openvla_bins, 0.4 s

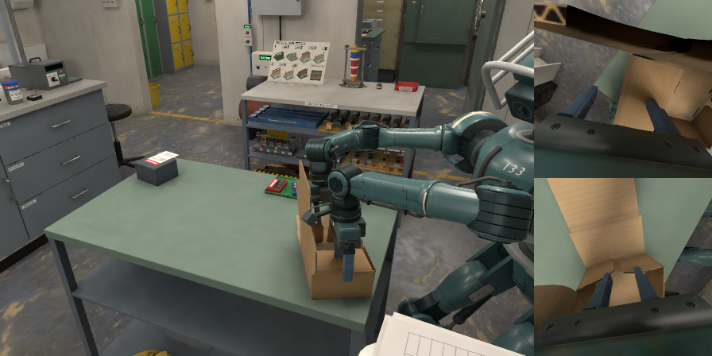R 171 119 1130, 16 92 37, 99 -17 -1, 39. L 176 200 935, 4 93 36, -4 -35 93, 86. Base. Camera 706, -3 -89 -45

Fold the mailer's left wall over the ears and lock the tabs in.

128 128 128 128 128 128 95 129 157 147 143 127 128 154 128 128 128
